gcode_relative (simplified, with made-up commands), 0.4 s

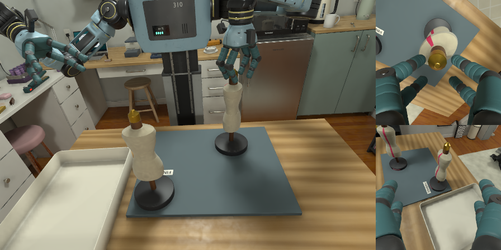R 496 -256 1158, 40 75 -52, 91 -39 13, 112, tips 19 -66 131, 19 66 131, -19 66 131, -19 -66 131. L 448 216 1087, 0 0 -100, -52 85 0, 35, tips 19 25 131, 19 -26 131, -19 -25 131, -19 25 131. Base. Camera 1032 118 1322, -82 -8 -56, -4 100 -9

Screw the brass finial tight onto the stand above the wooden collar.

T1 G91 G1 X0.0 Y0.3 Z0.0
T2 G91 G1 X-13.8 Y5.7 Z0.0 A-0.1 B-0.1 C47.0 S34.4
